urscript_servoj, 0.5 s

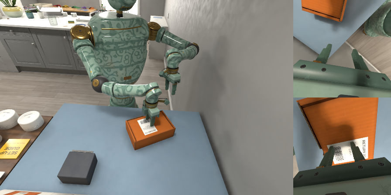R joints 59 1 -53 66 83 -125 5, 531 -27 88, 3 -1 -100, 100 -8 3, 47. L joints 77 41 -75 115 111 -118 17, 444 163 191, 12 0 -99, -99 5 -12, 60. Torso joints 359. Base. Camera 975 -329 690, -67 41 -63, 48 87 5
servoj([1.0237, 0.0151, -0.9224, 1.1562, 1.4423, -2.1765, 0.0915]) # right
rq_move(145) # right
servoj([1.3384, 0.7130, -1.3024, 2.0055, 1.9426, -2.0621, 0.3042]) # left
rq_move(117) # left
set_torso([0.359])
set_base([0.000, 0.000, 0.0000])

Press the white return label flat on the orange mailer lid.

servoj([1.0757, 0.2562, -0.9005, 1.4794, 1.8347, -2.4727, 0.3564]) # right
servoj([1.3393, 0.7132, -1.3026, 2.0064, 1.9433, -2.0626, 0.3050]) # left
set_base([0.000, 0.000, -0.0002])
